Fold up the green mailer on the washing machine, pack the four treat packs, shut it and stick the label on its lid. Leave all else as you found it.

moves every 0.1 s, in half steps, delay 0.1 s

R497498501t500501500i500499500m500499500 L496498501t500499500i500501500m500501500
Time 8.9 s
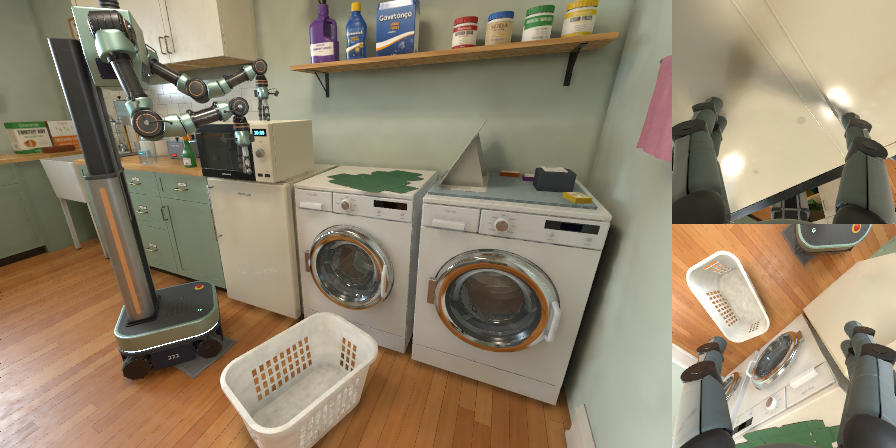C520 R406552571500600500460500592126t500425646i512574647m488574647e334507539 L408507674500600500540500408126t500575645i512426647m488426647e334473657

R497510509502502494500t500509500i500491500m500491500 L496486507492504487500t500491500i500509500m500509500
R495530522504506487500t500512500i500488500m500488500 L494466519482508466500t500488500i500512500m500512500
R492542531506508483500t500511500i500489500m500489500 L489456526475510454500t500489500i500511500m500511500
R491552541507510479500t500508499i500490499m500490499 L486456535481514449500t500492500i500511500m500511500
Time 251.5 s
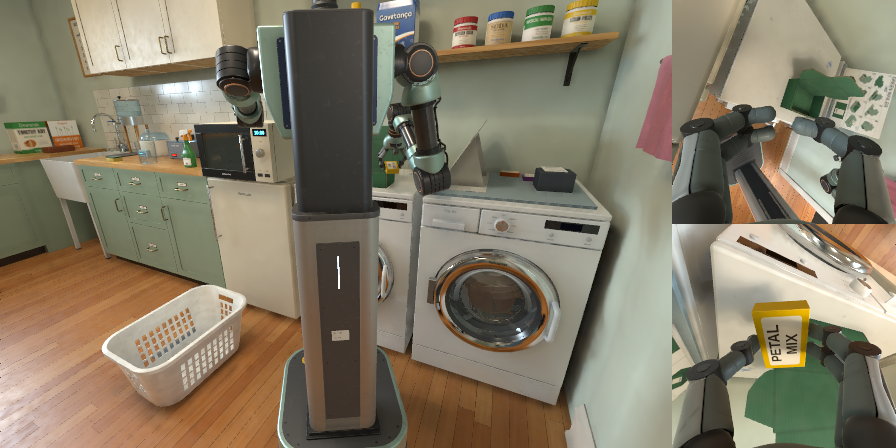C520 R554555580499589545400498501047t500467646i512531647m488531646e573551491 L444502631560577524580440494016t500517630i512484630m488484631e421499550

hold
hold
hold
hold
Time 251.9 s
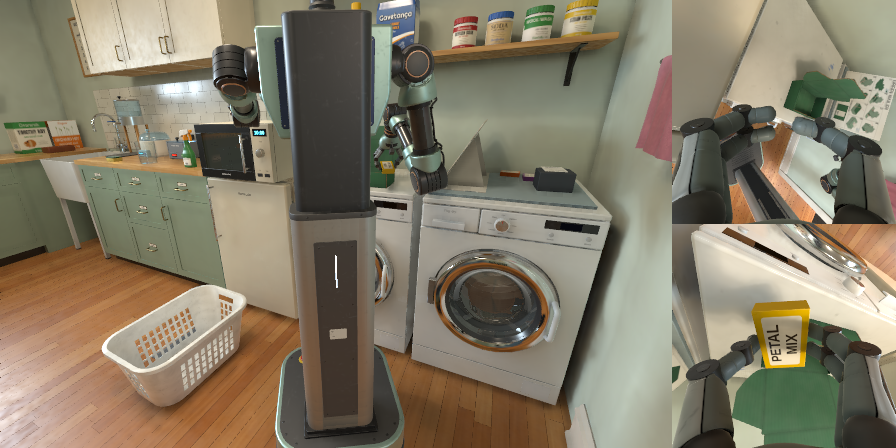C520 R553556581498589545400498500047t500467646i512531647m488531646e571551493 L443501630559577524580440494016t500517630i512484630m488484631e418499550

hold
hold
hold
hold
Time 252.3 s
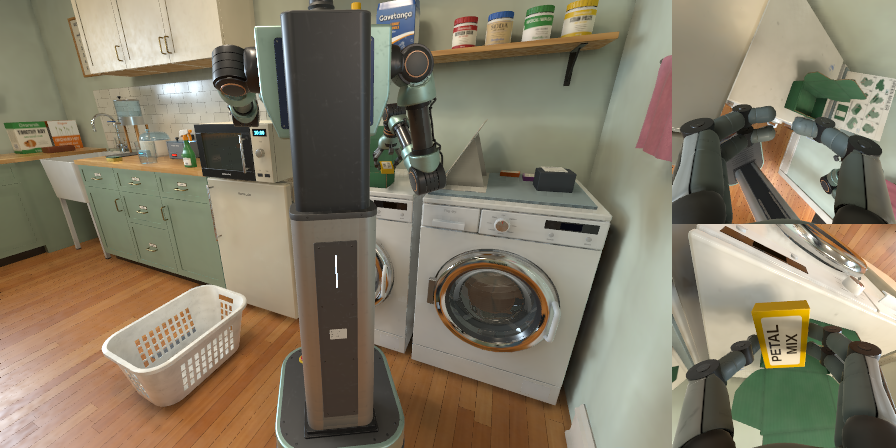C520 R552556581498589545400498500047t500467646i512531647m488531646e571551493 L442502631559577524580440495016t500517630i512484630m488484631e418499550

hold
R489474522511496504500
R476450547521494507500
R472430560529492508500
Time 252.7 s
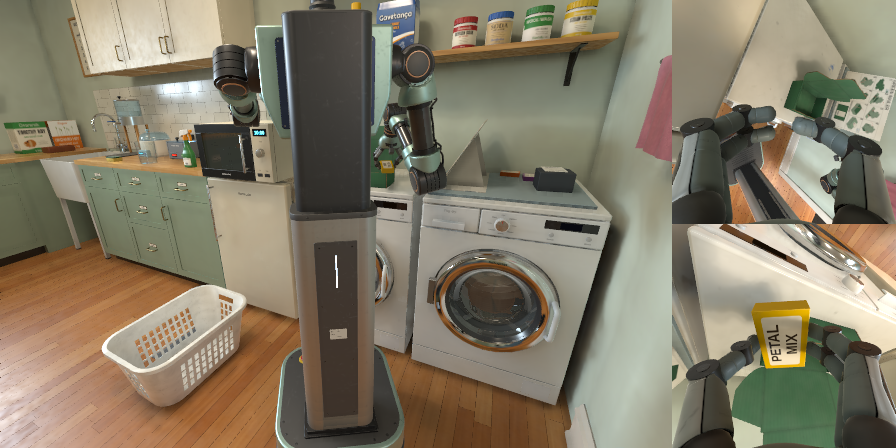C520 R551554583496588548400497499047t500467646i512531647m488531646e571551494 L442502631559577524580440495016t500517630i512484630m488484631e418499550

R468418565533490509500
R466410563535490509500
R470406559535492509500
R475408561531498508500
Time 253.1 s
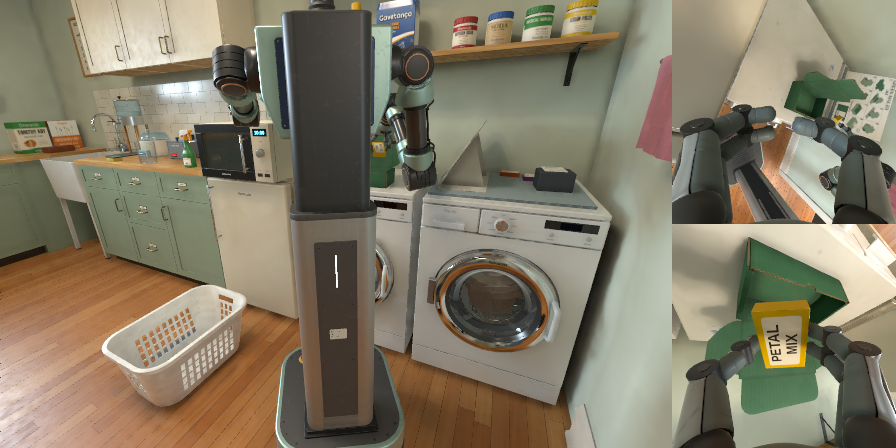C520 R544537598487574566401492490047t500467646i512531647m488531646e566550505 L442502631559577524580440495016t500517630i512484630m488484631e418499550

R480408565527502507500
R482406568521508507500
R482414568513514506500
R477432570496524507500
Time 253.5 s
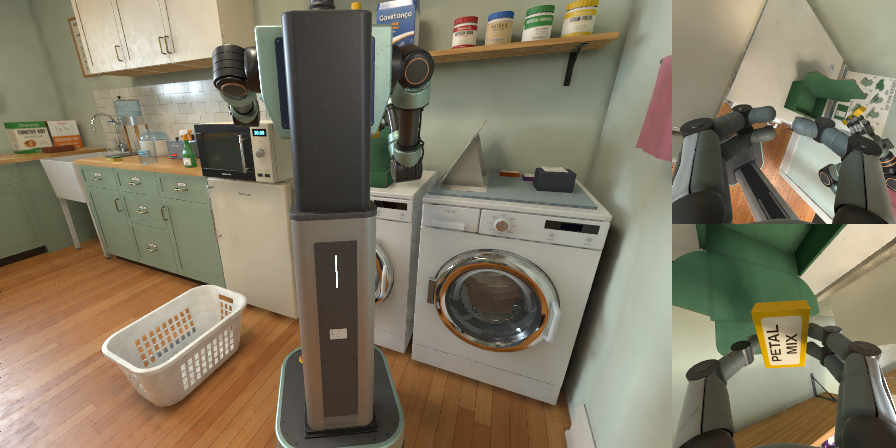C520 R540516613485559580401488490047t500467646i512531647m488531646e557546519 L442502631559577524580440495016t500517630i512484630m488484631e418499550

R468456565475532506500
R456494542457532503500
R453534516447530501500
R458566494454524506500
